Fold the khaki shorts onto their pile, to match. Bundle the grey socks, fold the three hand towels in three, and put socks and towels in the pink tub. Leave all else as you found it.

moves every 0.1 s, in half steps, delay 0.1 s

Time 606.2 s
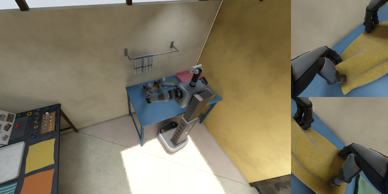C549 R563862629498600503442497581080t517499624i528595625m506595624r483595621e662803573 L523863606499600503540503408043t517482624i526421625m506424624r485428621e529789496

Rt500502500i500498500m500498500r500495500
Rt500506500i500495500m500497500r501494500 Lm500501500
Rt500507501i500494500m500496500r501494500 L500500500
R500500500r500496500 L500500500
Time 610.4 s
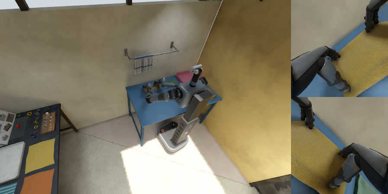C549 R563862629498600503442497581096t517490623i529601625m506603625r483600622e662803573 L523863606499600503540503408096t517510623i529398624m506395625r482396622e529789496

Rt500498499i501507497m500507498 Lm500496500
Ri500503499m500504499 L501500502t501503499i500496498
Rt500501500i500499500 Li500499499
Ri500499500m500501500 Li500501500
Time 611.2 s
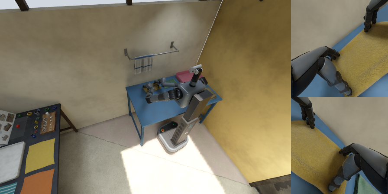C549 R563862629498600503442497581096t517487621i529606623m506610624r482607622e662803575 L523863606499600503540503408096t518515621i529393623m506392624r482393621e528789496

Rm500497500 Lt499499500
hold
Lt500499500
Rm500498501 Lm500501501
Lt500499500
R500498500 L500498500t500500501
R500488500 L500488500
R500474500 L502476499
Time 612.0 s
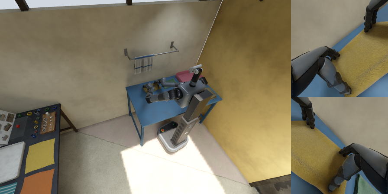C549 R563862629498600503442497581096t517487621i529606624m506607625r482607622e663802576 L523862606499600503540503408096t517513621i529394623m506392625r482393621e528789496

R502460499 L502460499
R502450496m500501500 L501450497
R502446492 L502446492
R503450491 L505450490
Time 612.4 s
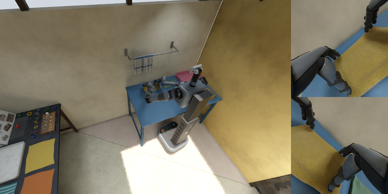C549 R564854629498600503442497581096t517487621i529606624m506606625r482607621e664801577 L523854606499600503540503408096t517513622i529394623m506393625r482393621e526786494

R503460491 L503460491
R502472492 L502472492
R501486497 L502488496
hold
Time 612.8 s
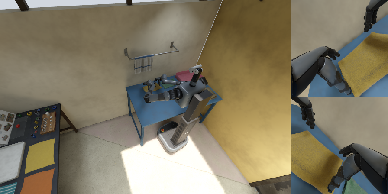C549 R564845627498600503442497581096t517487621i529606624m506607625r482607621e666801578 L524846604499600503540503408096t517513622i529394623m506393625r482393621e523783491

R500500500
L500500500
hold
hold
L500498500
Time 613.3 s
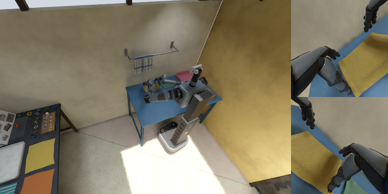C549 R564844627498600503442497581096t517487621i529606624m506607625r482607621e666801578 L524845604499600503540503408096t517513622i529394623m506393625r482393621e523783491

R499500498 L500498500
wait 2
R500500500
B500500501
B500500510
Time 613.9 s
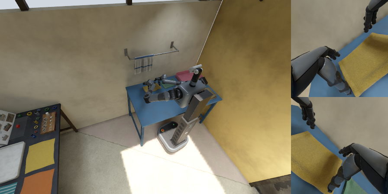C549 R564844627498600503442497581096t517487621i529606624m506607625r482607621e666801578 L524845604499600503540503408096t517513622i529394623m506393625r482393621e523783491

B500500527
R499500498 L498500497 B500500546
R495500496 B500500559
B500500563
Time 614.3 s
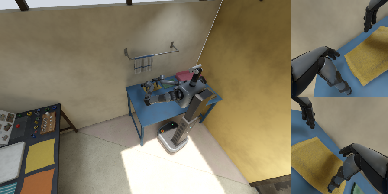C549 R552845619498600502434497575096t517487621i529606624m506607625r482607621e660801580 L513845592498600502549503413096t517513622i529394623m506393625r482393621e523783482

R498498497 L498500497 B500500559
B500500548
L504498502 B500500532
R505500504 L503498505 B500500514
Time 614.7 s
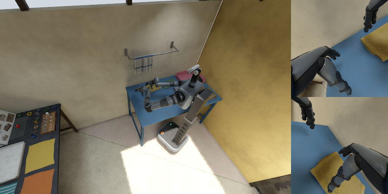C549 R530844601498600502423497563096t517487621i529606624m506607625r482607621e643801581 L497845568498600502562503422096t517513622i529394623m506393625r482393621e525783461

L504498507
L503500505
R501500502
hold
